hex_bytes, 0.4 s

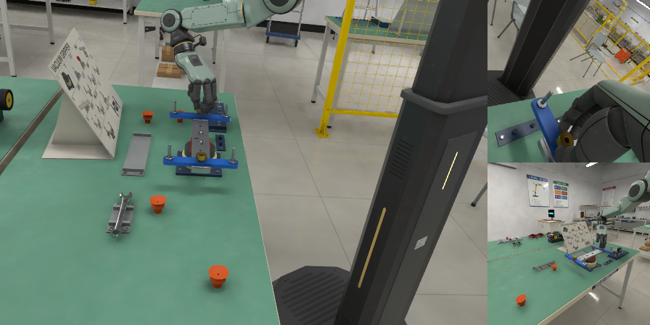R -75 509 1249, 3 100 -4, 64 -5 -77, 19, tips 20 37 148, 31 75 150, 8 76 149, -13 48 76. Base. Camera 1432, 6 48 87, 99 -11 0

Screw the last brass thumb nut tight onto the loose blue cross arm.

80980080280D7C4D73F5C80082D7F17F77DF7F47FB7DD7FB80080E7CE800800800
